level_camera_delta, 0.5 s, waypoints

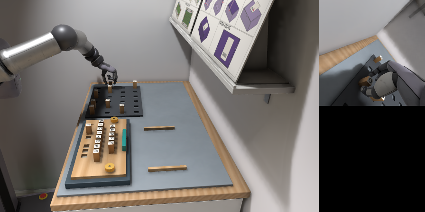R -236 502 1195, 0 100 0, 99 0 11, 17, tips 13 18 105, 13 60 106, 5 36 62, -8 34 55. Base. Camera 552, 1 47 88, 100 -3 0

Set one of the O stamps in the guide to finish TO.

R500499499500498500490t499506500i500493500m500500500r500500499 B500500500
